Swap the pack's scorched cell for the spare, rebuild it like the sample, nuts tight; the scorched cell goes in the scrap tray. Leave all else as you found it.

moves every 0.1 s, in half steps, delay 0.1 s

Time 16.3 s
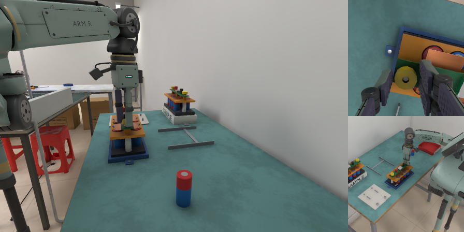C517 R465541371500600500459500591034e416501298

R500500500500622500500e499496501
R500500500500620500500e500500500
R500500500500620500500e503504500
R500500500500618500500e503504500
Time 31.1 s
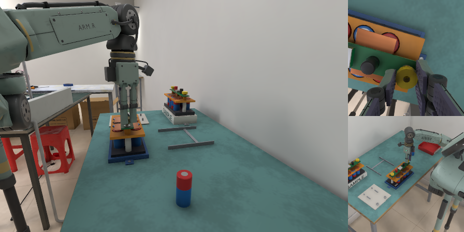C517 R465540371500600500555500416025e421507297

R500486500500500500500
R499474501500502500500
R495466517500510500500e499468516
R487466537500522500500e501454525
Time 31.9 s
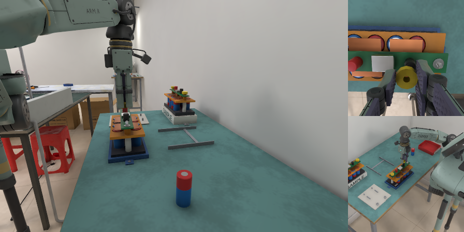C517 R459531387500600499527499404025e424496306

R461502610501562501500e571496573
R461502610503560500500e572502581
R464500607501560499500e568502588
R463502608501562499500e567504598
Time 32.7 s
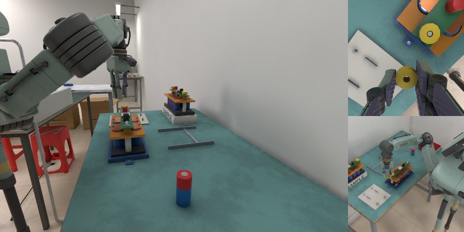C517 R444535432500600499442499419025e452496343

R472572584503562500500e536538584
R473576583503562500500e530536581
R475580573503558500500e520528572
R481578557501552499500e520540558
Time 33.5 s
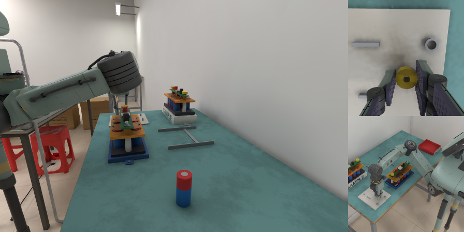C517 R435564457500600500404500471025e462509371

R501514499
hold
hold
R500502500500500500514
hold
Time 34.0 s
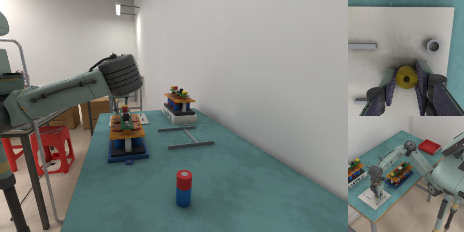C517 R435566457500600500404500471025e463511371

hold
hold
hold
hold
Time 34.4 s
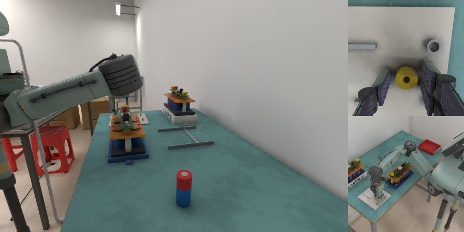C517 R435566457500600500404500471039e463511371

R501488499500502500500
R503470497
R505454489500526500500
R509446476500566500500
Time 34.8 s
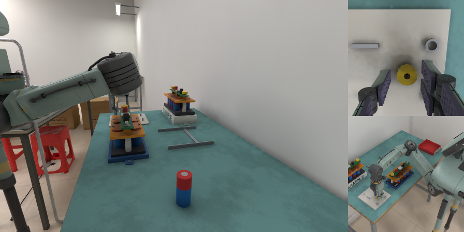C517 R435562456500600500404500473039e463510371

R513446466500596500500e486470462
R516450460500604500500e485472455
R517454456500606500500e489484456
R519454452500608500500e485478452
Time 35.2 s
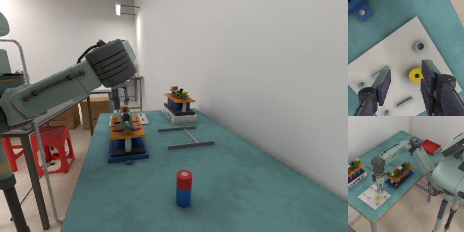C517 R438551449500600501408500540039e460504363

R520456453499606501500e488488455
R519456454499606501500e482480455
R519458454499606501500e484486456
R519458452499606499500e478478454
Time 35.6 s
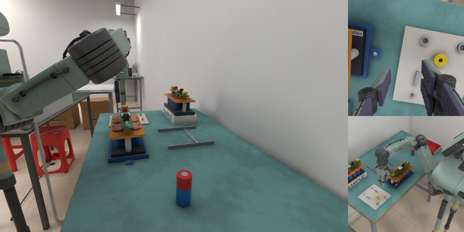C517 R442541439500600500464500593039e457500353

R520464450500606500500e481488454
R522468446500608500500e473484447
R523478442499608501500e476496447
R524486440499606501500e468488441
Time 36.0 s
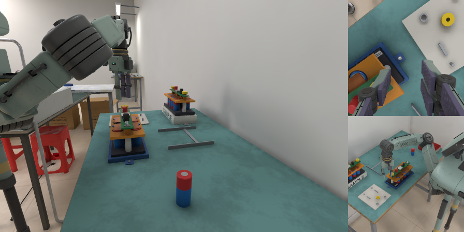C517 R447534428500600501539499592039e452497342

R524496443499594501500
R519500452499570499500
R511504469499542499500
R505502486500518500500
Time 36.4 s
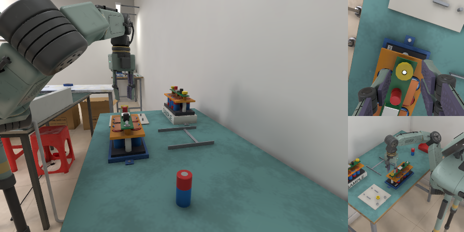C517 R451533417500600500585500553039e445494330

hold
hold
hold
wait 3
R500514500500520500500
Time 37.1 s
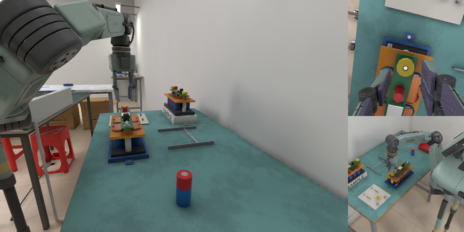C517 R451533416500600500587500550039e443494328

R499528501500538500500
R500534500500538500500e500506494
R499530499500526500500e514526497
R500526500e516526498
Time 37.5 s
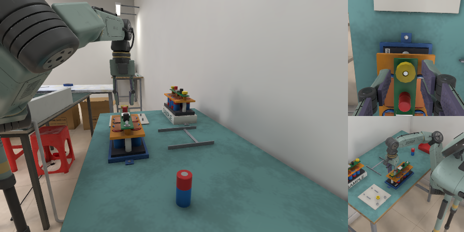C517 R451539416500600500596500529039e442493327

R500518500500504500470e508512500
R499510501
hold
R500500500
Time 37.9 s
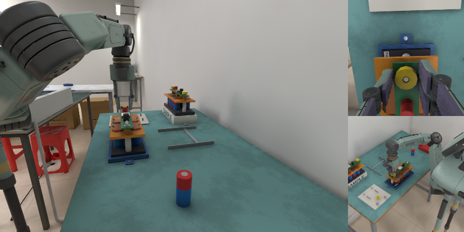C517 R451542416500600500597500526028e445496327

hold
hold
hold
hold
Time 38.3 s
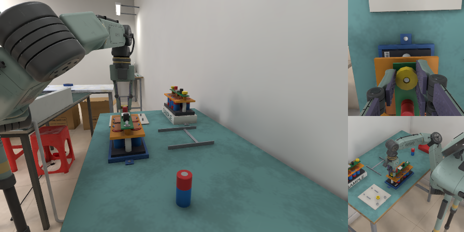C517 R451542416500600500597500526025e445497327

hold
hold
R501498499500452500500
R501498499500402500500
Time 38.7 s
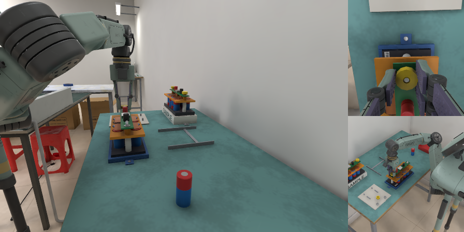C517 R451542416500600500596500529024e445497327

R500498500500382500500
R500498500500382500500e521534509
R500498500500380500500e506510503
R500498500500378500500e504508501
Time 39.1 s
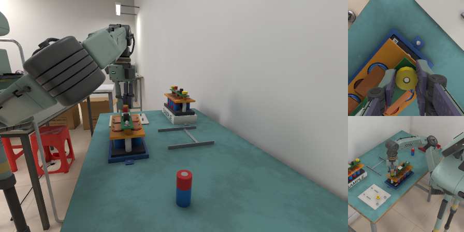C517 R451542416500600500541500591024e452507329

R499498501500380500500e503504503
R499498501500378500500e496492499
R499498501500378500500e497494500
R499498501500378500500e503504503
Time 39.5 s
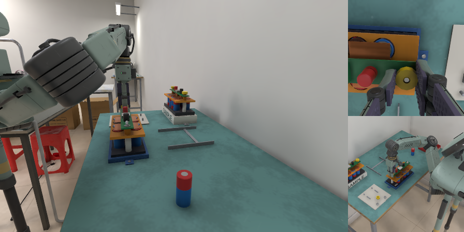C517 R451542416500600500456500590024e452508330

R499498501500380500500e501502501
R499498501499380501500e497492500
R499498501499380501500e499494501
R499498501500380500500e503504503
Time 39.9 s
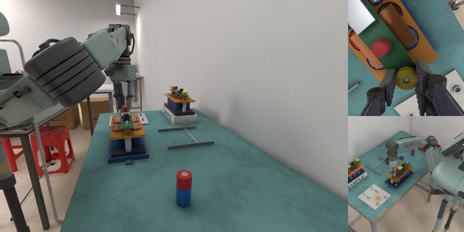C517 R452542416500600500403500524024e452508330

R497498500500380500500e501502501
R497498500499380501500e496490499
R497498500499382501500e497494500
R497498500499380501500e504506501
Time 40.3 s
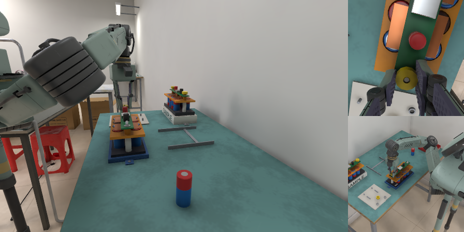C517 R451542416501600500419500441024e452508330

R499498499499378501500e503504503
R500498500499380501500e497492500
R500498500499382501500e497494500
R500498500500380500500e503504503
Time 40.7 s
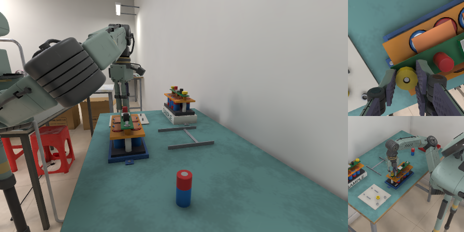C517 R451542416500600500494500400024e452508330

R500498500500380500500e503502503
R500498500500378500500e496492499
R501498499500380500500e506510506
R501498499500390500500e514524511
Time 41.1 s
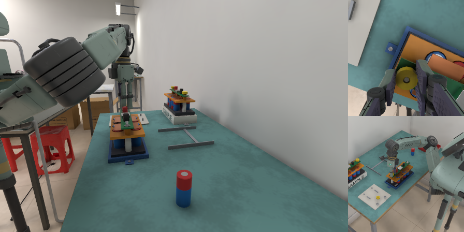C517 R451542416500600500573500432024e452508330

R501498499500428500500e509514505
hold
hold
R500498500500500500500
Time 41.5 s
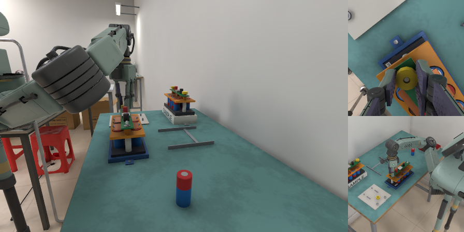C517 R451542416500600500595500468024e453511330

R500498500500508500510
R500498500500548500509
R500498500499592499500e470448485
R499500499500616500500e459432482
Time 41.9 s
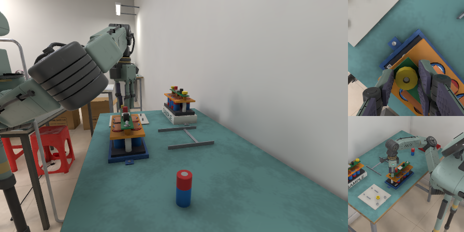C517 R451542416500600500585500447034e453509330

R499500499500618500500e469452487
R500500500500616500500e489484495
R501500501500620500500e494492500
R500500500500618500500e499498499
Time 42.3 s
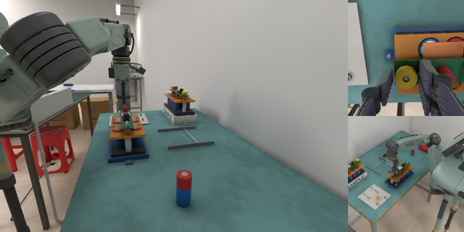C517 R451542416500600500515500401034e447500328

R500500500500618500500e503504500
R500500500500618500500e501504499
R500500500500620500500e500500500
R500500500500620500500e499496499
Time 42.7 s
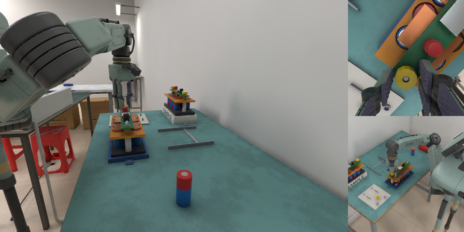C517 R451542416500600500435500424034e447500328

R500500500500620500500e500500500
R500500500500618500500e503506500
R500500500500618500500e500500500
R500500500500618500500e497496500
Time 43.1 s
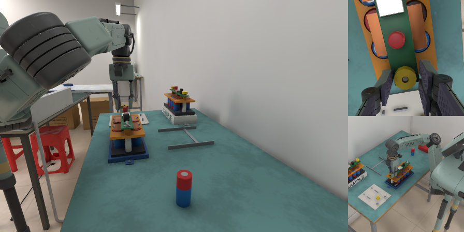C517 R451542416500600500400500500034e447500328

R500500500500620500500e500500500
R500500500500618500500e501502501
R500500500500620500500e504504501
R500500500500620500500e497496500
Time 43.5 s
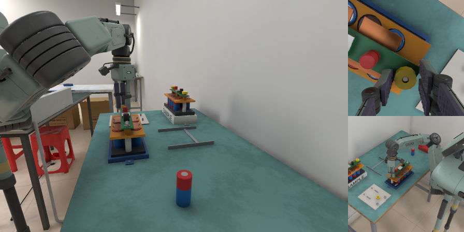C517 R451542416500600500435500576034e446499328

R500500500500620500500e497496500
R500500500500618500500e500502500
R500500500500620500500e501502501
R500500500500618500500e503504500
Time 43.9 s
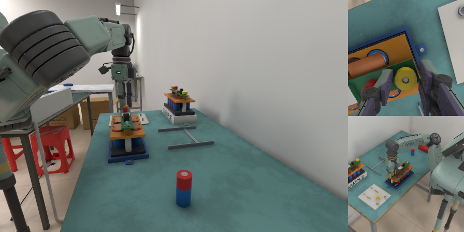C517 R451542416500600500517500599034e446499328

R500500500500618500500e496494499
R500500500500620500500e487482496
R500500500500602500486e489484497
R500498500500522500500
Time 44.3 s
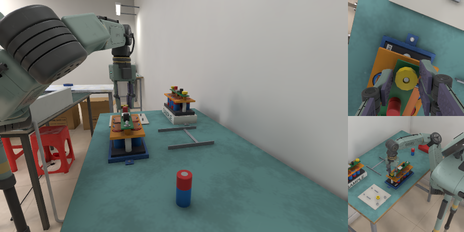C517 R451542416500600500586500552034e445497327

R500500500500432500500
R500500500500386500500
R500500500500380500500e530548512
R500500500500378500500e517528508
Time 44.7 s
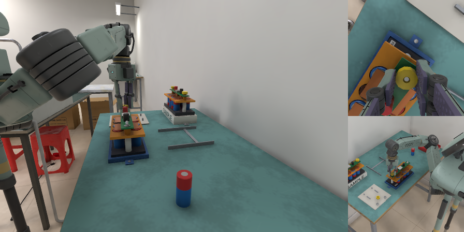C517 R451542416500600500554500584025e450505329

R500500500500380500500e506508503
R500500500500378500500e497496497
R499500501500378500500e496494499
R499500501499380501500e499496501
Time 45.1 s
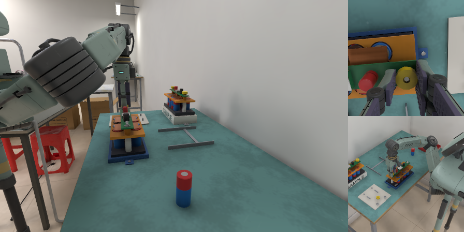C517 R451541416501600500470500595025e452508330

R499500501499378501500e503502503
R499500501500378500500e501502501
R499500501500376500500e500500500
R499500501500378500500e497494500
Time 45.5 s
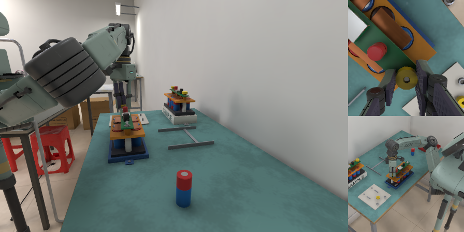C517 R451541416500600500408500538025e452508330

R499500501500378500500e501502501
R499500501500380500500e500500500
R497500500500380500500e500500503
R497500500500378500500e499496501
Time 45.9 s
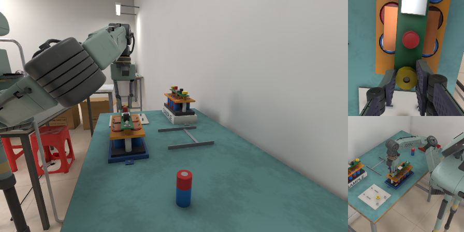C517 R452541416500600500412500452025e452508330

R497500500500380500500e501502501
R499500501500378500500e501500501
R500500500500378500500e497494500
R500500500500378500500e497496500
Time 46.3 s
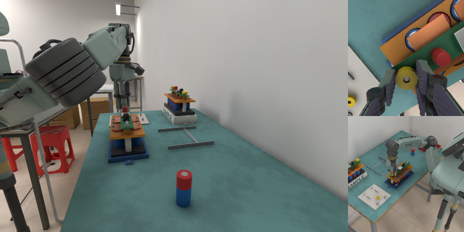C517 R451541416500600500481500402025e452508330

R500500500500380500500e503506503
R500500500500380500500e503504503
R500500500500380500500e497494497
R501500499500378500500e507512504
